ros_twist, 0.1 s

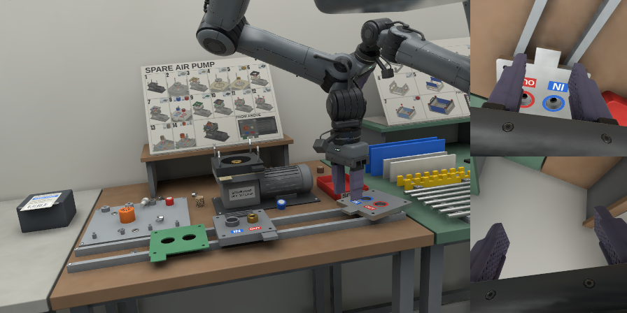R 416 -288 1135, 60 -8 -79, -17 96 -23, 94. L 161 -22 936, 0 -1 -100, 100 -6 0, 48. Base. Camera -491 621 1268, 85 -46 -24, -49 -87 -9

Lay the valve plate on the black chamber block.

right_twist: {linear: {x: 0.000, y: 0.000, z: 0.000}, angular: {x: 0.00, y: 0.00, z: 0.00}}
right_gripper: {position: 0.094}
left_twist: {linear: {x: 0.003, y: -0.009, z: -0.073}, angular: {x: 0.00, y: 0.00, z: 0.00}}
left_gripper: {position: 0.048}
cmd_vel: {linear: {x: 0.000, y: 0.000}, angular: {z: 0.00}}
